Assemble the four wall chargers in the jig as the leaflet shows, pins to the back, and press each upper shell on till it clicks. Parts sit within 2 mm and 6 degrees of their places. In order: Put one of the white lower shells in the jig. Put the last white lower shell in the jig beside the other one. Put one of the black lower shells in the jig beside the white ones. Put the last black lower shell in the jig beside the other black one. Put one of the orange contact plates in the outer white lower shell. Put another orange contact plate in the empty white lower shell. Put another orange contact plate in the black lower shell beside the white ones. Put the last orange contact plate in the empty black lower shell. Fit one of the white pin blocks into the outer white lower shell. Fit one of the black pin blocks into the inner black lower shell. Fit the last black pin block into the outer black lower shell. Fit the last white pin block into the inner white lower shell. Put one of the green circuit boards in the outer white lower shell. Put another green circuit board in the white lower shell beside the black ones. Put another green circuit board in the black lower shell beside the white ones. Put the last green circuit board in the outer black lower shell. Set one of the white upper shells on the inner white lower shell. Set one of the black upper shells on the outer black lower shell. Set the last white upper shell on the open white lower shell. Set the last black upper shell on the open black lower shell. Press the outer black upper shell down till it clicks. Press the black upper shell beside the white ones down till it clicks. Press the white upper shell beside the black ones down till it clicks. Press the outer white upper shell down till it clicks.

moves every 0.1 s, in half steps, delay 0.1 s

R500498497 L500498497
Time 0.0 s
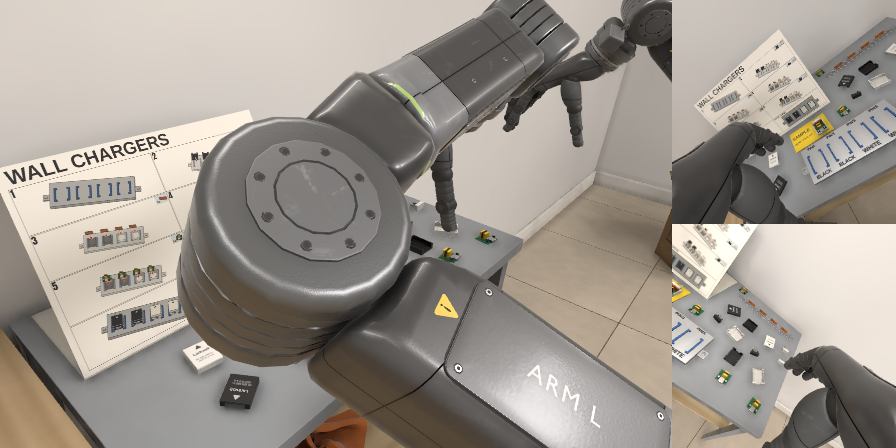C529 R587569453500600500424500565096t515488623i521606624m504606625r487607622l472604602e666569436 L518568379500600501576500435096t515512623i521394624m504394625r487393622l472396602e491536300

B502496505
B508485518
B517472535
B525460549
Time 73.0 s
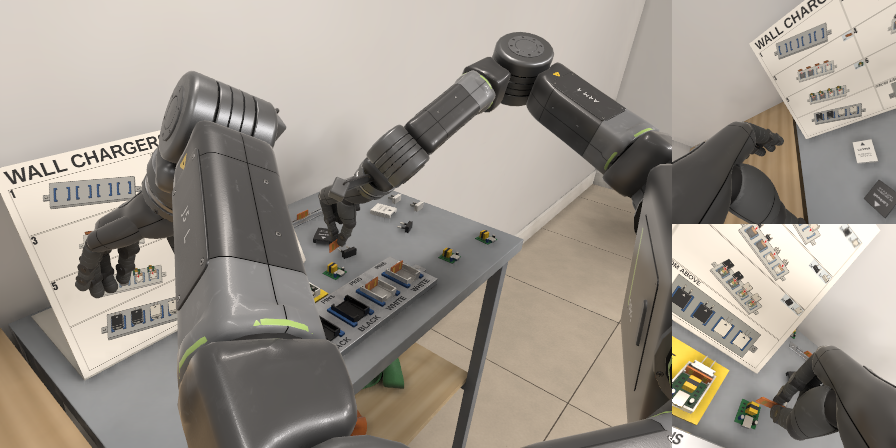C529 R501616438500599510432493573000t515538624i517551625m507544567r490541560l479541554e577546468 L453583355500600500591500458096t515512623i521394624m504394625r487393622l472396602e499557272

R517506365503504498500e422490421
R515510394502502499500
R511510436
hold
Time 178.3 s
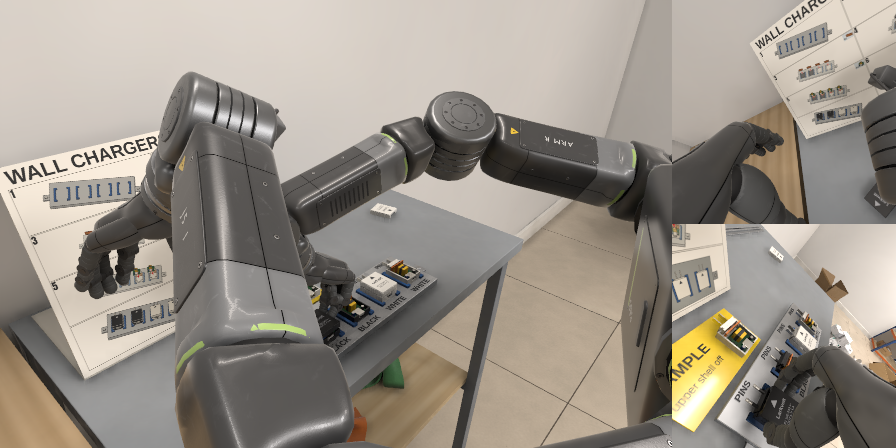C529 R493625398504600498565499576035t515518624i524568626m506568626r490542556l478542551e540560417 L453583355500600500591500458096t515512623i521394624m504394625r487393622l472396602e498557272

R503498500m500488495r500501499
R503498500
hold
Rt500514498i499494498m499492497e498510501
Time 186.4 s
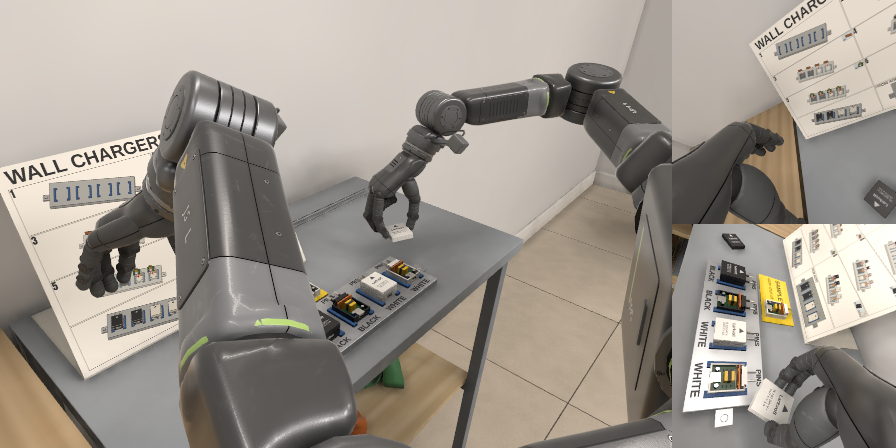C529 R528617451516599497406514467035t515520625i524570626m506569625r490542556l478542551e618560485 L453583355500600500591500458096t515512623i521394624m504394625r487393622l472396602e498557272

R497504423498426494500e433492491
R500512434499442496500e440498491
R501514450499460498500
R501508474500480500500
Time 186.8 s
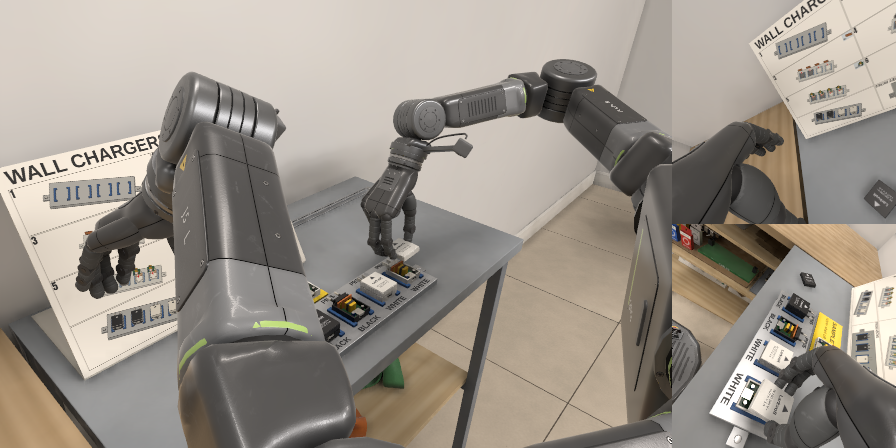C529 R527619437519598505433517428035t515520624i524570626m506569625r490542556l478542551e604558483 L453583355500600500591500458096t515512623i521394624m504394625r487393622l472396602e498558272

hold
hold
hold
hold
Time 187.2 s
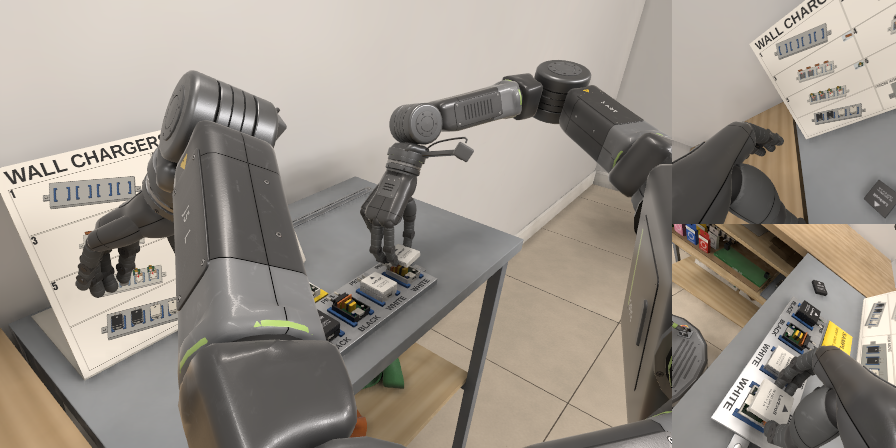C529 R528619436519598506435517426035t515520624i524570626m506569625r490542556l478542551e603559483 L453583355500600500591500458096t515512623i521394624m504394625r487393622l472396602e498557272

hold
R500512497498498501500
R500522497497494500500
R500524497
R502516499
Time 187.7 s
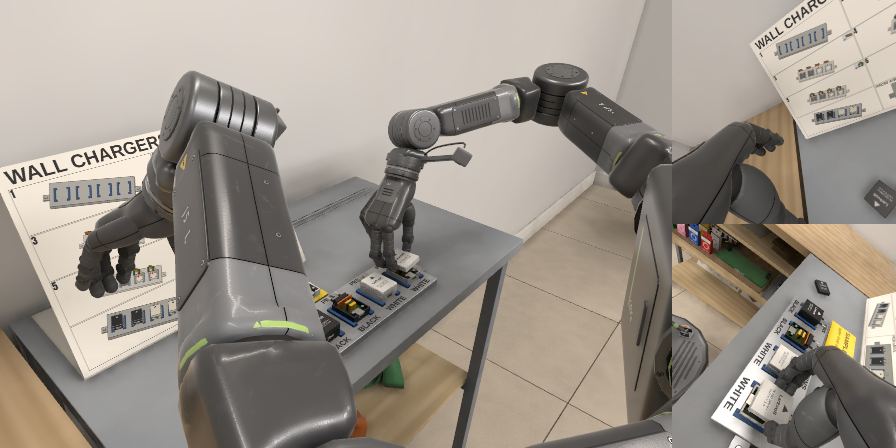C529 R527623436519598505437516424035t515520624i524570626m506569625r490542556l478542551e602561483 L453583355500600500591500458096t515512623i521394624m504394625r487393622l472396602e498558272

R504508502
R508502504
R510498503
hold
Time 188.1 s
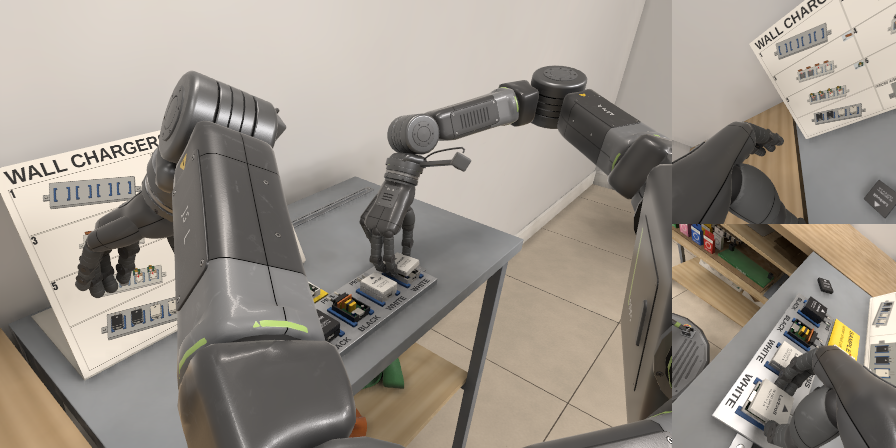C529 R528624436519598505437516424035t515520624i524570626m506569625r490542556l478542551e603561483 L453583355500600500591500458096t515512623i521394624m504394625r487393622l472396602e498558272

R507498500497500500500
R506498501490500500500
R506498505478498503500
R506498508469498508500
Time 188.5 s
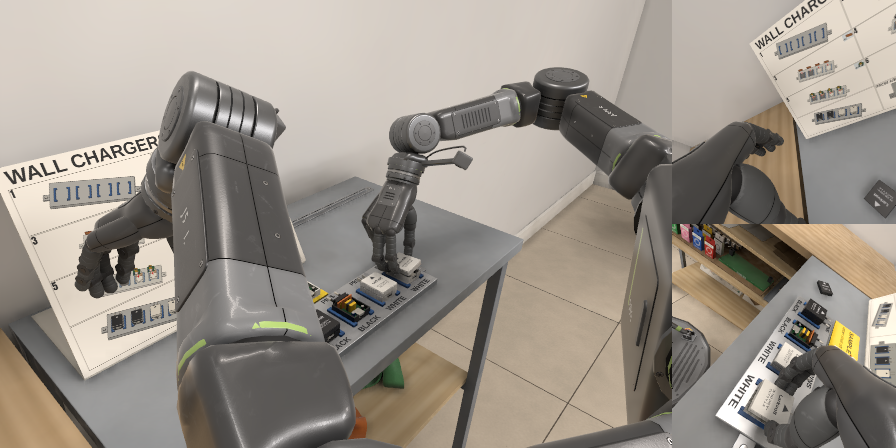C529 R529624436518598498438510423035t515520624i524570626m506569625r490542556l478542551e605563484 L453583355500600500591500458096t515512623i521394624m504394625r487393622l472396602e498557272

R505498507474506509500
R504498502486514508500
R502500496498518504500e518496502
R504502495503516505500
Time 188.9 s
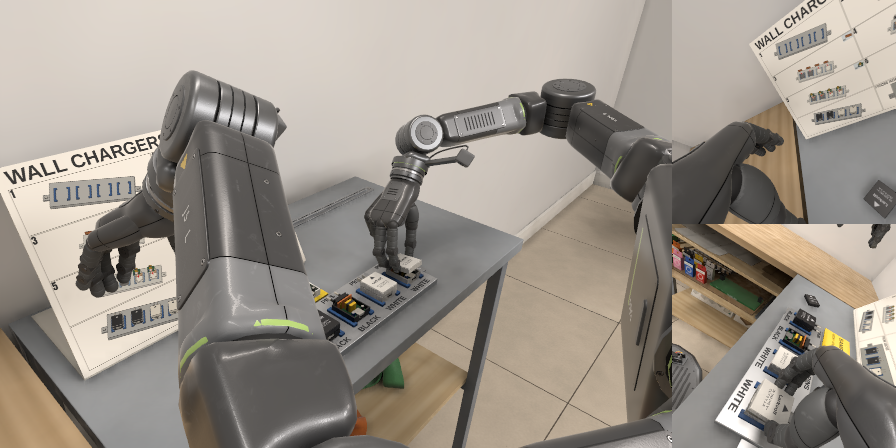C529 R529624437513598486433498426035t515520624i524570626m506569625r490542556l478542551e610567485 L453583355500600500591500458096t515512623i521394624m504394625r487393622l472396602e498558272

R501502494510504510500
R504504495517492517500
R504504495518490519500
R505504497516494516500
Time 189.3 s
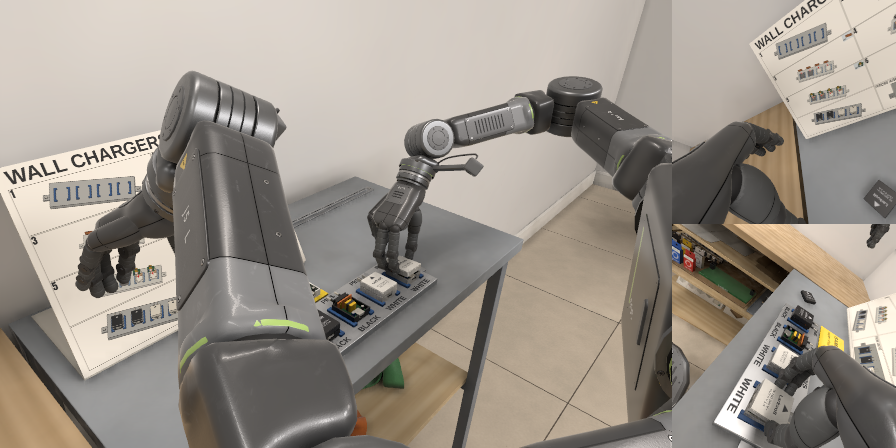C529 R529625436505600494433499426035t515520624i524570626m506569625r490542556l478542551e612566485 L453583355500600500591500458096t515512623i521394624m504394625r487393622l472396602e498557272

R503500498510498510500
hold
hold
hold
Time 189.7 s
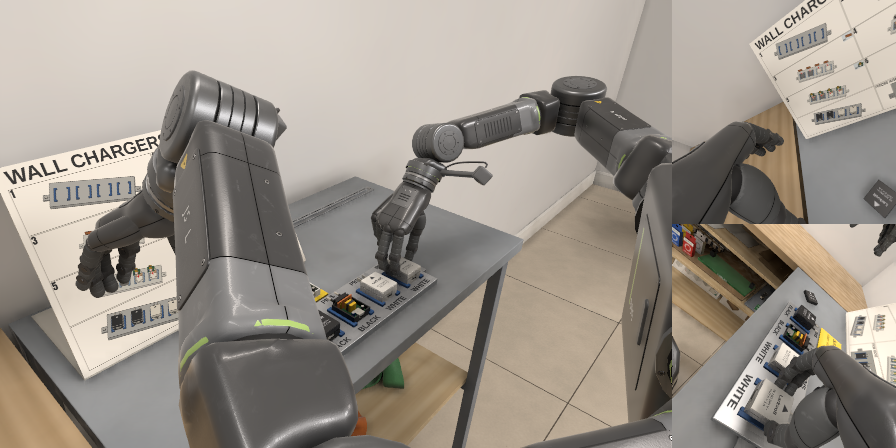C529 R529625436499600499434499425035t515520624i524570626m506569625r490542556l478542551e614566485 L453583355500600500591500458096t515512623i521394624m504394625r487393622l472396602e498557272

R502500499t501510499i499495499m500495499
Rt499500500i500499500m500499500
Rt500499500i500501500m500501500
Rt500499500i500502500m500502500
Rt500499500i500503500m500503500
R502500499t500498500i500503500m500503500
Rt500493500i500510500m500509500r500500503l500498503
